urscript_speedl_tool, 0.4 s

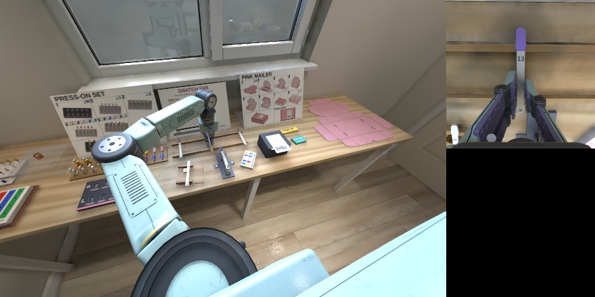R -70 557 552, 0 100 0, 96 0 27, 10. Base. Camera 588, 0 74 67, 100 0 0

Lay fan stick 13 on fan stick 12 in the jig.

speedl(in_tool([-0.003, 0.003, -0.086, 0.00, 0.00, 0.00]), a=5)
rq_move(241)
set_base([0.000, 0.000, 0.000])
